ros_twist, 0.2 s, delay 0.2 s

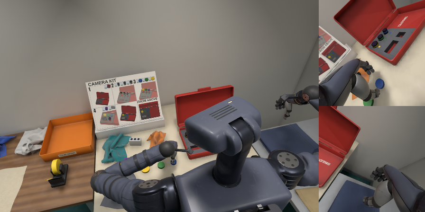R 425 -516 224, 0 0 -100, 99 -16 0, 60, tips 15 10 124, 21 84 125, 4 84 125, -13 85 122, -27 86 109. L 416 71 56, 0 -1 -100, -94 34 -1, 50, tips 15 -14 124, 23 -79 125, 6 -79 125, -10 -40 66, -22 -39 60. Base. Camera -235 217 977, 76 -11 -64, -20 -98 -7

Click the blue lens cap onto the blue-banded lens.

right_twist: {linear: {x: 0.000, y: 0.000, z: 0.000}, angular: {x: 0.00, y: 0.00, z: 0.00}}
right_gripper: {position: 0.060}
right_thumb: {thumb_x: 0.000, thumb_y: 0.000, thumb_z: 0.000}
right_index: {index_x: 0.000, index_y: 0.000, index_z: 0.000}
right_middle: {middle_x: 0.000, middle_y: 0.000, middle_z: 0.000}
right_ring: {ring_x: 0.000, ring_y: 0.000, ring_z: 0.000}
right_little: {little_x: 0.000, little_y: 0.000, little_z: 0.000}
left_twist: {linear: {x: 0.001, y: 0.002, z: 0.000}, angular: {x: 0.00, y: 0.00, z: 0.00}}
left_gripper: {position: 0.050}
left_thumb: {thumb_x: 0.000, thumb_y: 0.000, thumb_z: 0.000}
left_index: {index_x: 0.000, index_y: 0.000, index_z: 0.000}
left_middle: {middle_x: 0.000, middle_y: 0.000, middle_z: 0.000}
left_ring: {ring_x: 0.000, ring_y: 0.000, ring_z: 0.000}
left_little: {little_x: 0.000, little_y: 0.000, little_z: 0.000}
cmd_vel: {linear: {x: 0.000, y: 0.000}, angular: {z: 0.00}}
